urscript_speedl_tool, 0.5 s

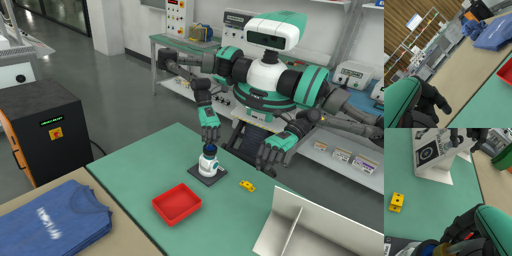R 108 580 811, 1 100 0, 38 0 -93, 16, tips 15 31 124, 21 62 125, 4 61 125, -12 57 121, -28 59 109. L 262 536 606, -25 91 -32, 80 38 45, 19, tips 15 -23 124, 15 -71 125, 6 -43 74, -10 -40 66, -22 -40 59. Base. Camera 763, 3 55 84, 100 -5 0

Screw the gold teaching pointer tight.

speedl(in_tool([-0.002, 0.001, 0.000, 0.00, 0.00, 0.67]), a=5) # right
rq_move(251) # right
set_thumb([0.000, 0.000, 0.000]) # right
set_index([0.000, 0.000, 0.000]) # right
set_middle([0.000, 0.000, 0.000]) # right
set_ring([0.000, 0.000, 0.000]) # right
set_little([0.000, 0.000, 0.000]) # right
speedl(in_tool([0.000, 0.000, 0.000, 0.00, 0.00, 0.00]), a=5) # left
rq_move(204) # left
set_thumb([0.000, 0.000, 0.000]) # left
set_index([0.000, 0.000, 0.000]) # left
set_middle([0.000, 0.000, 0.000]) # left
set_ring([0.000, 0.000, 0.000]) # left
set_little([0.000, 0.000, 0.000]) # left
set_base([0.000, 0.000, 0.000])
